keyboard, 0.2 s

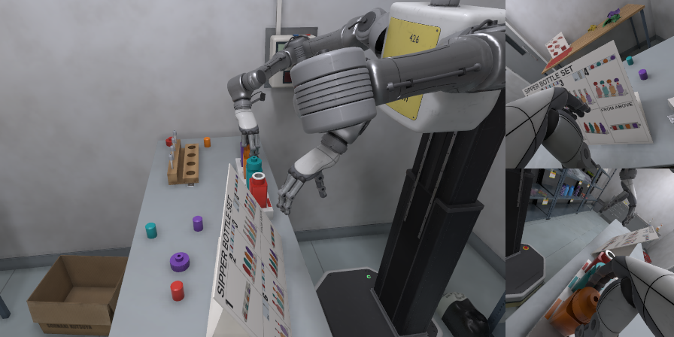R -4 551 1066, -1 100 1, 24 1 -97, 60, tips 12 13 134, 25 89 135, 7 89 135, -11 43 71. L 130 489 675, 0 100 0, 89 0 46, 104, tips 9 10 133, 25 -112 135, 6 -113 135, -11 -113 131. Base. Camera 696, 0 51 86, 100 -1 0

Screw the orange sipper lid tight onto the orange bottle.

R> a1 r1 s1 q15 x8 thumb 1 5 0 index 0 -5 0 middle 0 -5 0
